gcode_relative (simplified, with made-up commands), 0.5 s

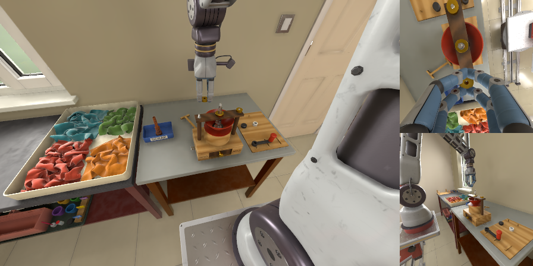R 732 66 300, 0 -1 -100, -98 19 0, 0, tips 20 -1 145, 18 4 145, -18 3 145, -18 -3 145. Camera 304 174 583, 67 -14 -73, -21 -98 0

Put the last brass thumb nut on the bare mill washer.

G91 G1 X-1.2 Y16.5 Z-40.2 A0.1 B0.1 C9.8 S0.0
